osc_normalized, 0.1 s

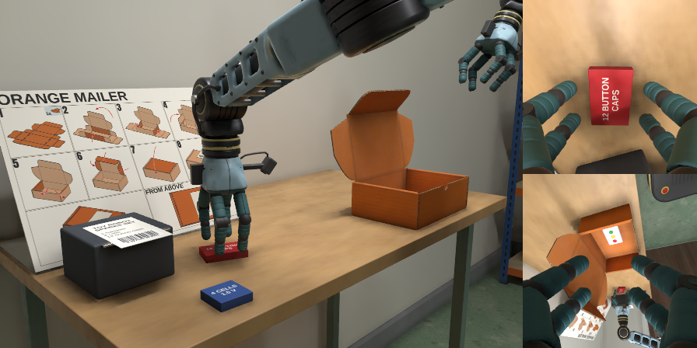R 395 -265 1052, 16 47 -87, -95 31 0, 39, tips 19 -27 131, 19 28 131, -19 27 131, -19 -28 131. L 531 376 811, 0 0 -100, -92 40 0, 62, tips 18 39 131, 19 -39 131, -19 -39 131, -19 39 131. Base. Camera -28 841 1057, 70 -69 -19, -70 -71 -1

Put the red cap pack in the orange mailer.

[0.000, 0.000, 0.000, 0.000, 0.000, 0.000, 0.30, 0.000, 0.000, 0.000, 0.000, 0.000, 0.000, 0.000, 0.000, 0.000, 0.000, 0.000, 0.000, 0.001, 0.001, -0.019, 0.000, 0.000, 0.000, -0.12, 0.000, 0.000, 0.000, 0.000, 0.000, 0.000, 0.000, 0.000, 0.000, 0.000, 0.000, 0.000, 0.000, 0.000, 0.000]
